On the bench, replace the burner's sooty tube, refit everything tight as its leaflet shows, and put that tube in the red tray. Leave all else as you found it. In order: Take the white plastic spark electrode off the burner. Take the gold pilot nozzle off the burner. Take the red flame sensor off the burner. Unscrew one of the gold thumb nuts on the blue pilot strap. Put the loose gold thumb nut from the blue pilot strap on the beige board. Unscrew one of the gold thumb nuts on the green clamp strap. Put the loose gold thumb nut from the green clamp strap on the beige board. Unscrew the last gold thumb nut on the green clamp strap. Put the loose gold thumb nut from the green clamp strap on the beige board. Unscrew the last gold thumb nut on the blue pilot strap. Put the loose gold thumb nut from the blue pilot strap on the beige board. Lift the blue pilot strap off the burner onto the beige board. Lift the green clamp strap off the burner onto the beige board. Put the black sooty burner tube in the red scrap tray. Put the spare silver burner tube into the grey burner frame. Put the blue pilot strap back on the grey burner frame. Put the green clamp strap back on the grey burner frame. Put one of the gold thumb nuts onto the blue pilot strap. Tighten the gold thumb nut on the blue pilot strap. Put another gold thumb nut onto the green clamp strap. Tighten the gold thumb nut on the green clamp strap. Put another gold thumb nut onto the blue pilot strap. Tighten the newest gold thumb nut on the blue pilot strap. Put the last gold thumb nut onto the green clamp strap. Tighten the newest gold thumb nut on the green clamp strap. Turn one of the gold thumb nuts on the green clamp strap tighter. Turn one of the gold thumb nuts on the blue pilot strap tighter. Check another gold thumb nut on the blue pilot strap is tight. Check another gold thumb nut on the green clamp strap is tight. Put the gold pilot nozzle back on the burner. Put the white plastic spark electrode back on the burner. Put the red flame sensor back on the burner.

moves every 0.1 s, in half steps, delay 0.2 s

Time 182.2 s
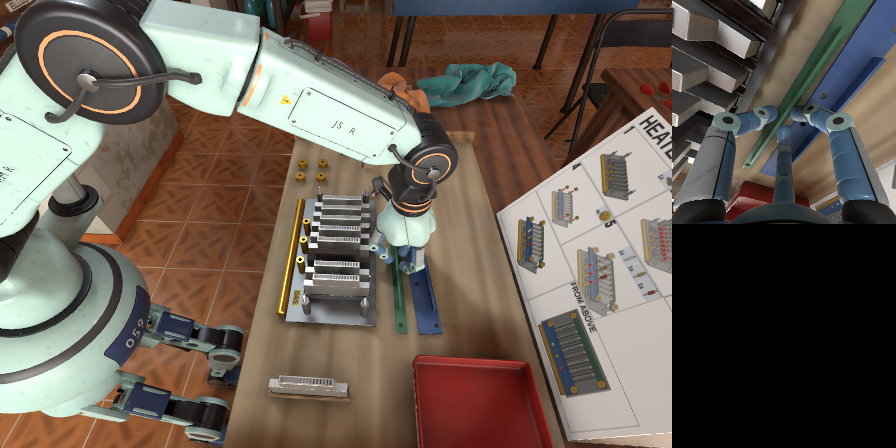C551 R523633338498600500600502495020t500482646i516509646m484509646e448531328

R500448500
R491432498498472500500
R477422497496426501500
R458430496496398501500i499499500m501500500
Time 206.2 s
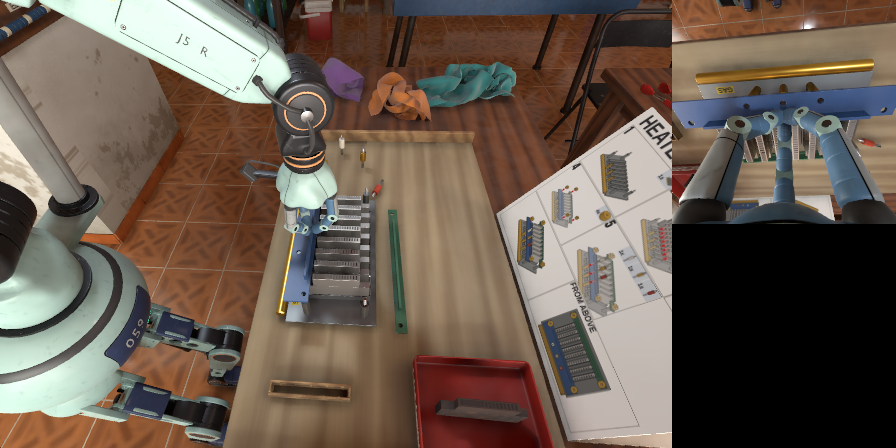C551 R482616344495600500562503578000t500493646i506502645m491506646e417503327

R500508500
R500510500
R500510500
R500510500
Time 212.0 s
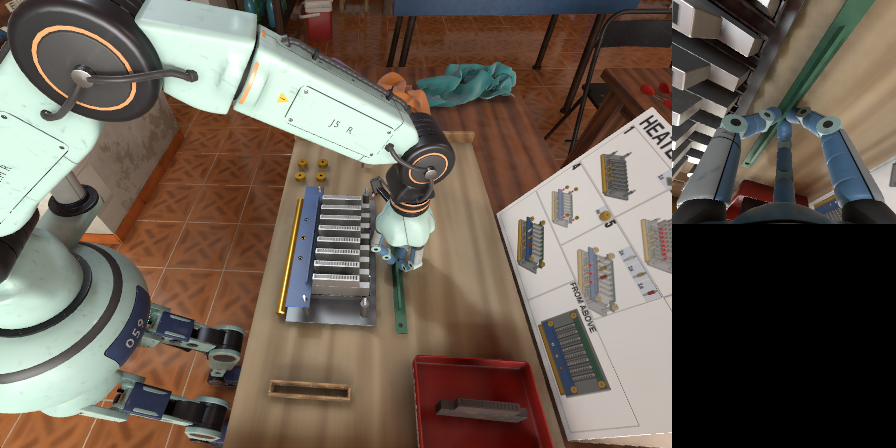C551 R523633338500600500600500496006t500488647i508506648m490506647e447530328

Rt500519490i482488484m521488485
Rt500517491m519488487
Ri483488486
hold
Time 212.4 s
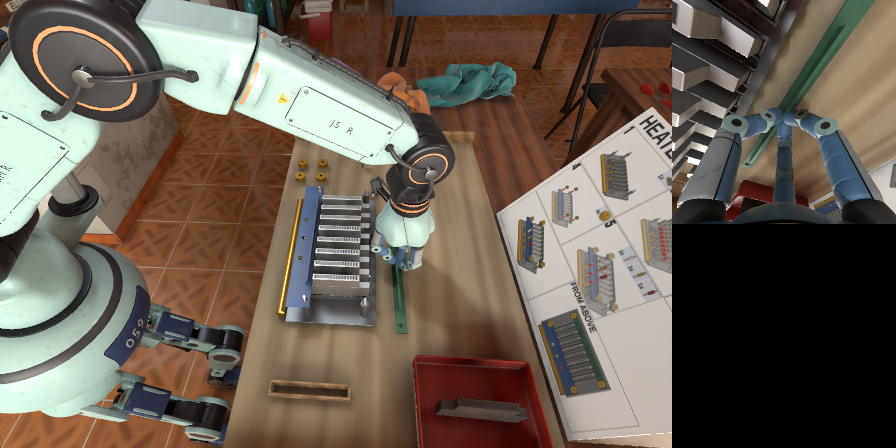C551 R523633338500600500600500496001t500490646i505505646m494505645e447530328

hold
R500488500
R500476500
R500458500
R498440500
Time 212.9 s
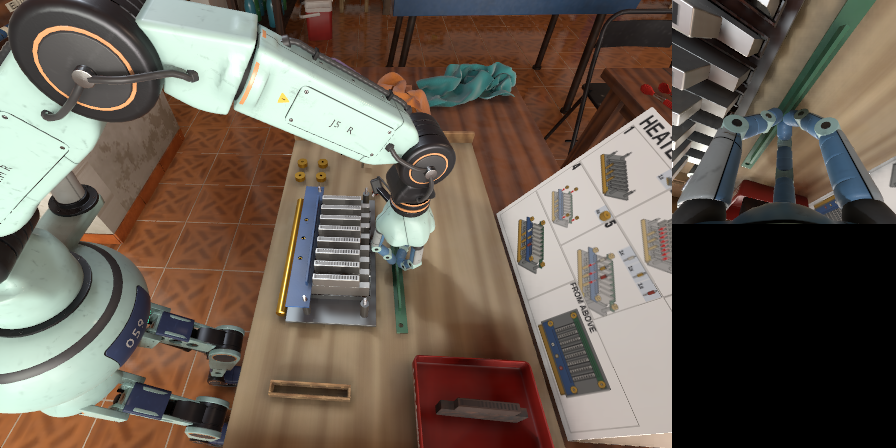C551 R523633338500600500600500496000t500490646i505504646m494504646e447530328

R498424500
R498418500
R489432505
R473454508501502504500
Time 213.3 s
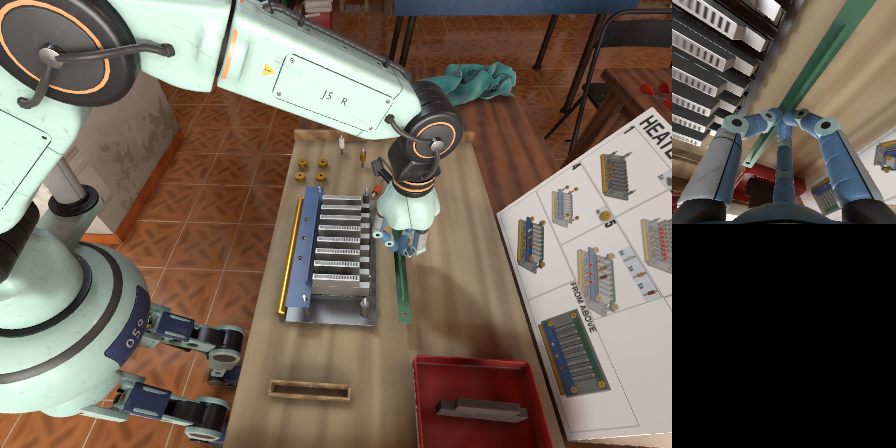C551 R523620338500600500600500496000t500490646i505504646m494504646e443525327

R454476515
R443492520501502506500
R447506519
R462516513501502504500
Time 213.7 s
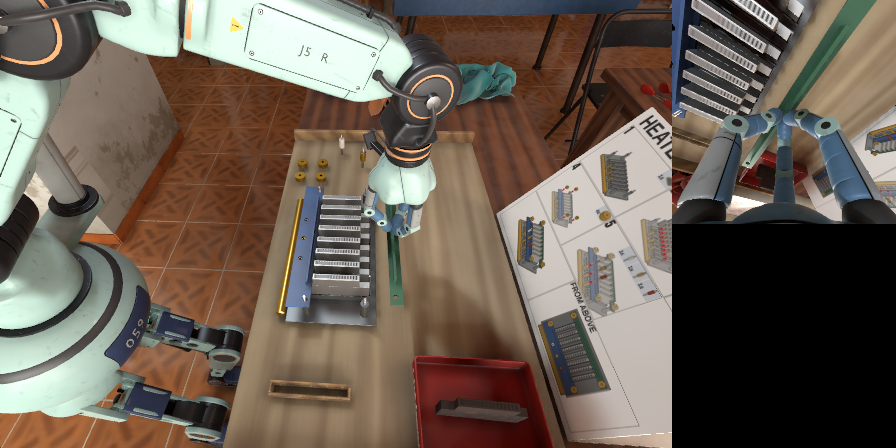C551 R517610340499600500600501495000t500490646i505504646m494504646e437518327

R481520507
R494520501
R500512500
R500504500
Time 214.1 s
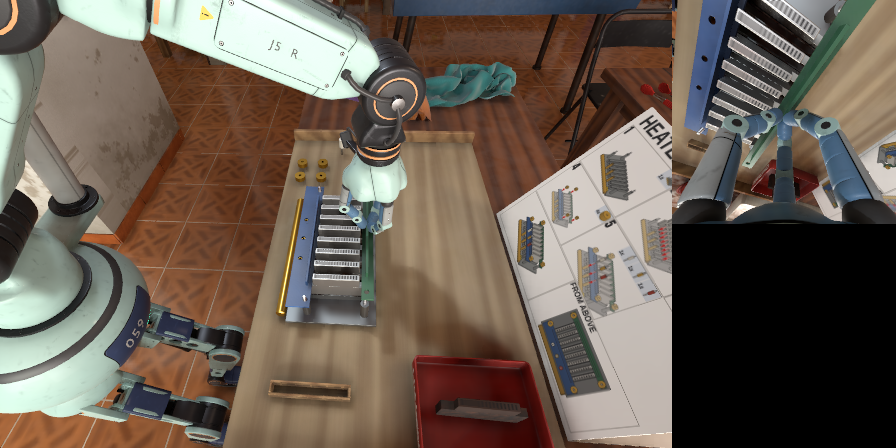C551 R509613343496600501600504494000t500490646i505504646m494504646e433515328

hold
hold
hold
R500500500499500502500
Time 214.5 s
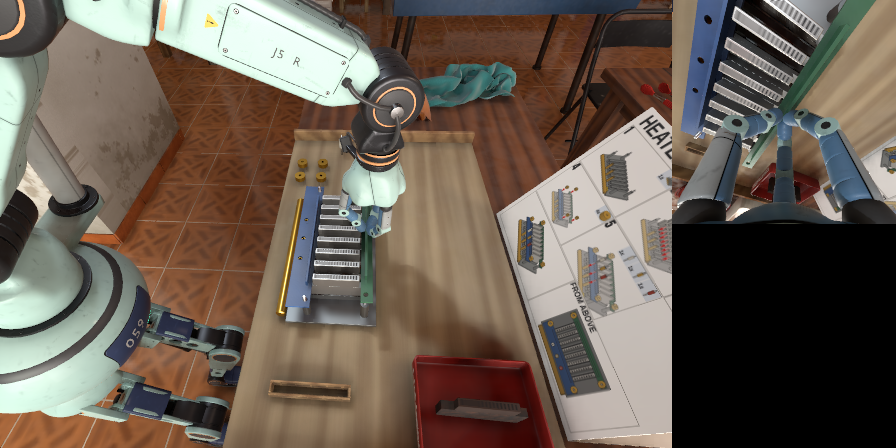C551 R509614343496600501600504494000t500490646i505504646m494504646e434515328

R500502500495502503500
R502506500
R500510500
R500510500
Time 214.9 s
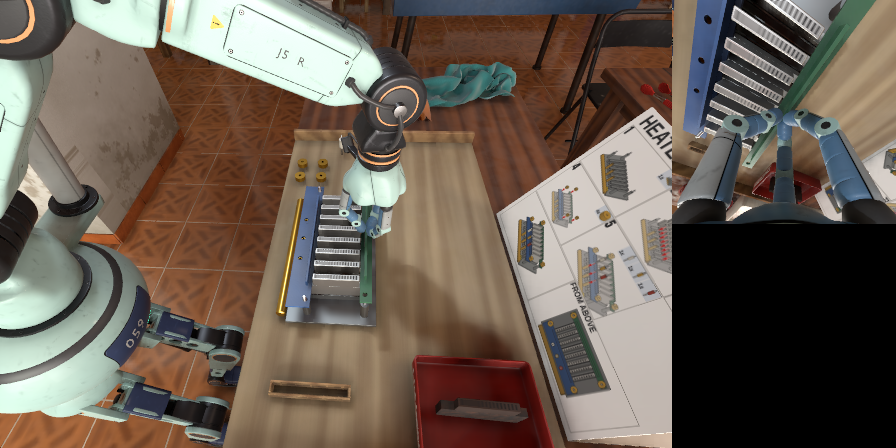C551 R509615343494600499600505493000t500490646i505504646m494504646e434516329

R500510500
R500510500
R500510500
R500512500
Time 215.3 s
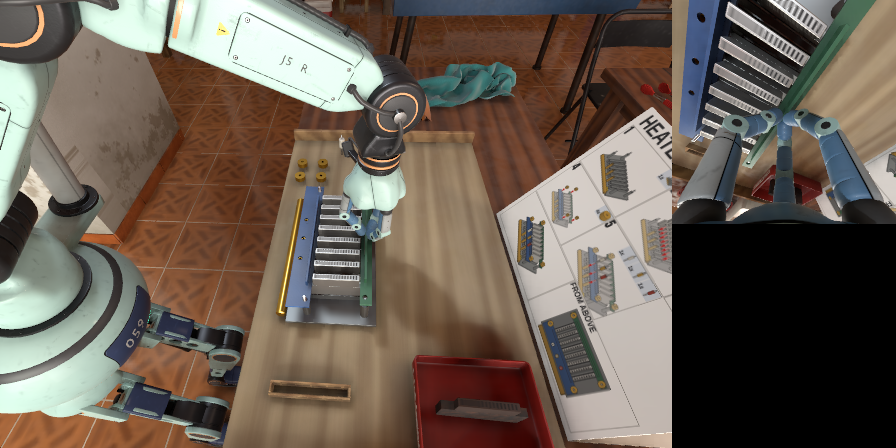C551 R509617343494600499600505493000t500490646i505504646m494504646e435517329

R500510500
R500510500
R500510500
R500506500
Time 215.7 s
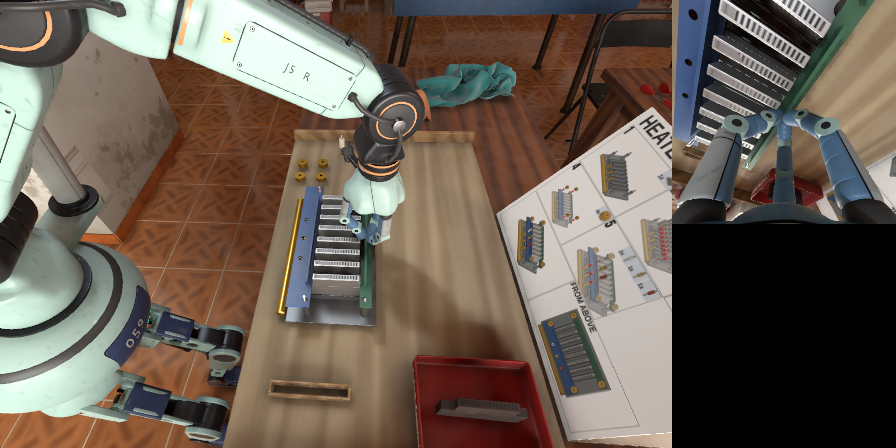C551 R509620343494600499600505493000t500490646i505504646m494504646e436518329

hold
hold
R500502500500498500500t500511494i488492492m512492492
Rt500503499i497498499m503498499
R500502500500502500500t500498500i501501500m499501500
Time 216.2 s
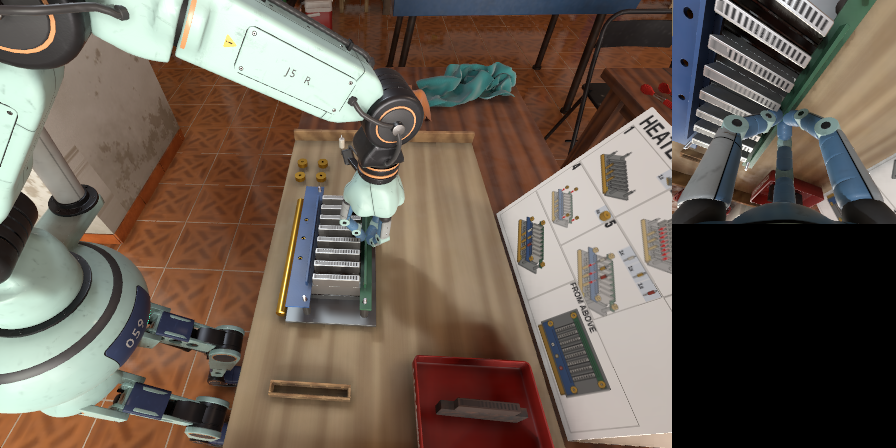C551 R509621343495600499600505493000t500490646i505504646m494504645e437518329

Rt500496500i503502500m497502500
R500502500t500494499i507503499m494503499
R500498500500498500500t500494500i507503500m494502500
R498490500t500495500i506502500m495502501
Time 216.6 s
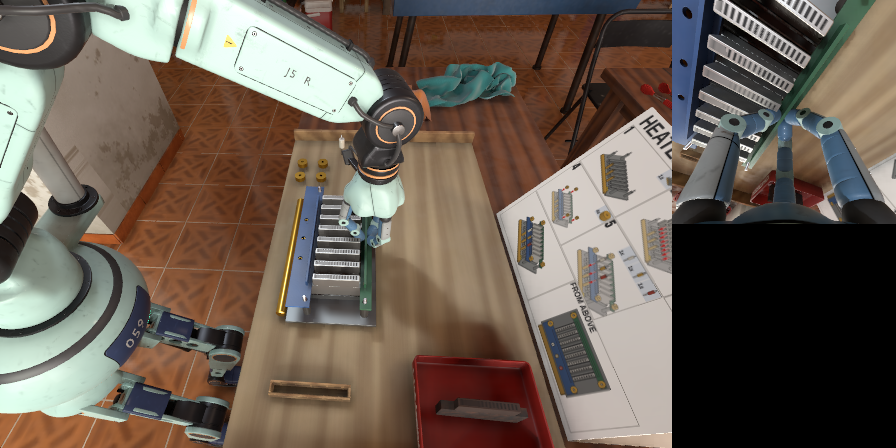C551 R509621343495600499600505492006t500487647i507506646m492506646e437518329

R498480500500500500500t500498500m497501501
R500468500m498501501
R499460504500498500500t500501500
R488464526500486500500t500502500
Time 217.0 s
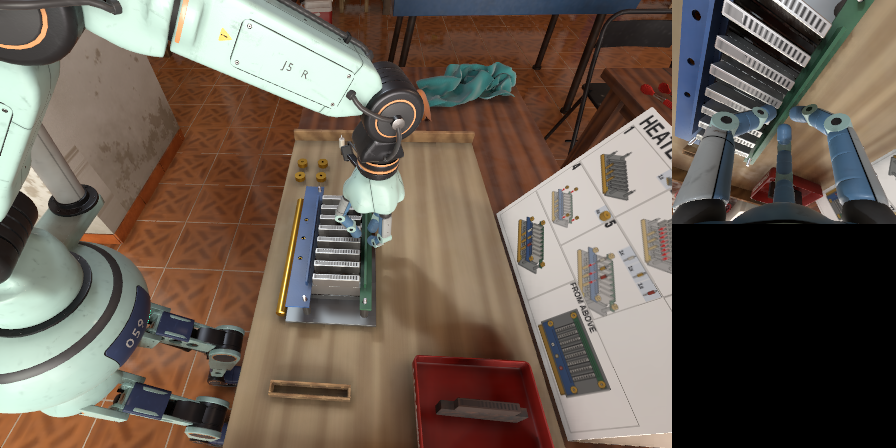C551 R508618343495600499600505493017t500481646i514508646m487508646e436517329

R475470549502470500500
R459482580502450500500t500501500
R448492601504436499500
R443498613504428499500
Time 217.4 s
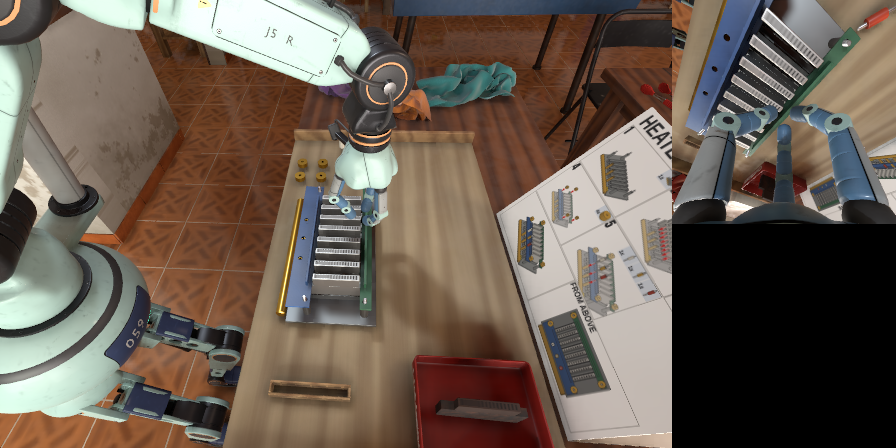C551 R503611353496600499599504515017t500483646i514509646m486509647e430513332

R442500611504424499500
R443500613504420499500
R443500613504420499500
R443500613502422500500
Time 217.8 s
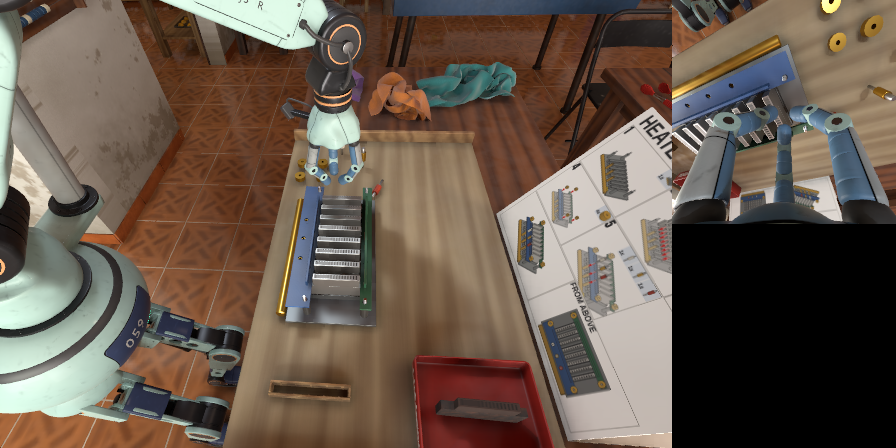C551 R491610378498600499574502567017t500483646i514509646m486509647e424510340

R442504611502424500500
R445522606504426499500
R451542594502430500500
R468564563502442500500
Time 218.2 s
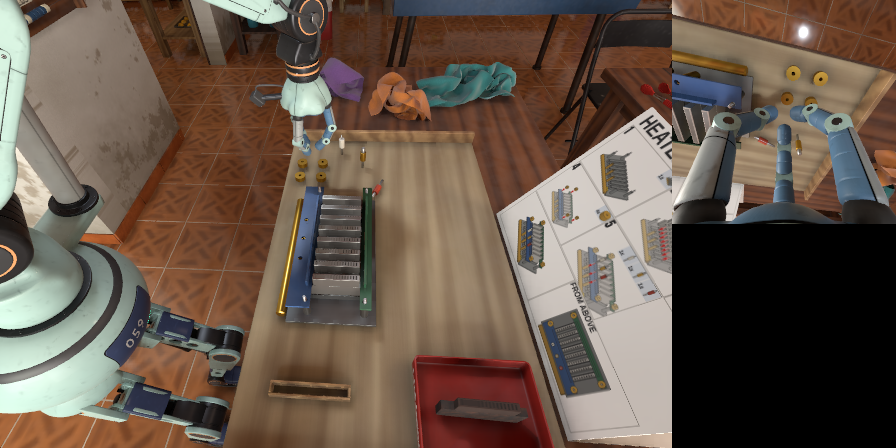C551 R480611399499600499531501595017t500483646i514509646m486509647e422510347

R482576535502452500500
R493560512502472500500
R499534502
hold
